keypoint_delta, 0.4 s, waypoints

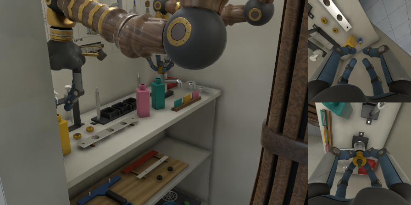R 34 361 1365, 0 100 1, -28 -1 96, 34, tips 0 -27 177, 27 1 178, 0 27 177, -27 0 178. L -270 309 786, -13 99 -2, 87 10 -49, 35, tips 0 27 179, 27 0 179, 0 -27 179, -27 0 179. Base. Camera 1354, 0 37 93, 100 1 0

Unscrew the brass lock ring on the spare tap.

R500498501521500533481501465t500529481i456499467m500458470r543500469 L501500500496500503503501498t500500500i500500500m500500500r499500500 B500500500
